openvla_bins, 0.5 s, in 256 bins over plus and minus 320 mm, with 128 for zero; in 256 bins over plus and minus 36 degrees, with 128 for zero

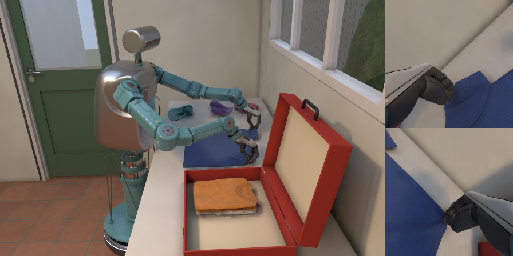R 265 150 1507, 7 92 38, 100 -6 -4, 0, tips 14 53 118, 21 49 122, 3 58 124. L 352 -3 1824, 6 92 38, -100 5 3, 0, tips 17 -46 121, 23 -57 126, 5 -51 124. Base. Camera 749, -5 -92 -38

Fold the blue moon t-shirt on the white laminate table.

123 122 126 127 132 118 0 128 128 128 128 128 128 128 128 128 114 114 122 128 131 121 0 128 128 128 128 128 128 128 128 128 128 128 128
